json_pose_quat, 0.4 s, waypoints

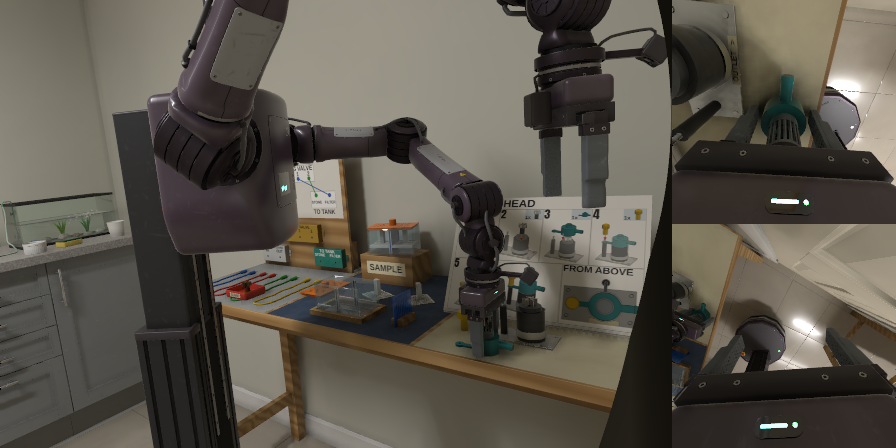R 535 -290 345, 0 0 -100, 0 -100 0, 110. L 493 41 17, 0 0 -100, -54 -84 0, 66. Base. Camera 332 -841 412, -13 98 -15, 99 11 -10
{"right": {"position": [0.535, -0.290, 0.345], "rotation": [0.000, -1.000, 0.000, 0.001], "gripper": 0.110}, "left": {"position": [0.493, 0.041, 0.017], "rotation": [0.001, 0.959, -0.283, -0.002], "gripper": 0.066}, "base": [0.000, 0.000, 0.000]}

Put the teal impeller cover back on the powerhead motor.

{"left": {"position": [0.492, 0.041, 0.016], "rotation": [0.001, 0.959, -0.283, 0.000]}}
